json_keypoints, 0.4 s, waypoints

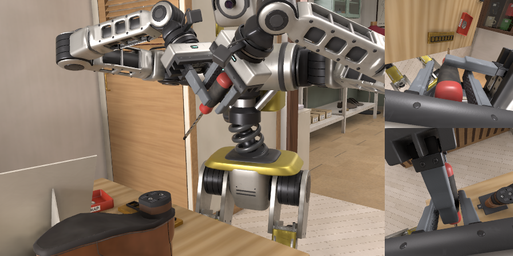R 384 47 370, 28 60 -75, 90 -43 -1, 32. L 384 49 371, -29 -64 -71, -30 -64 71, 50. Base. Camera 1068 325 470, -88 -42 -21, -42 91 -4
{"right": {"points": [350.3, -24.6, 460.2, 360.0, 58.3, 370.2, 407.0, 36.1, 369.8]}, "left": {"points": [419.5, 125.8, 455.9, 373.8, 26.3, 395.6, 394.7, 71.1, 346.3]}, "base": [0.0, 0.0, 0.000]}

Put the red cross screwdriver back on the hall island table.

{"right": {"points": [350.0, -24.6, 460.0, 364.3, 56.1, 369.9, 402.3, 38.1, 369.6]}, "left": {"points": [426.6, 140.3, 472.8, 380.7, 41.0, 412.5, 401.7, 85.8, 363.2]}, "base": [-0.1, 0.0, 0.000]}
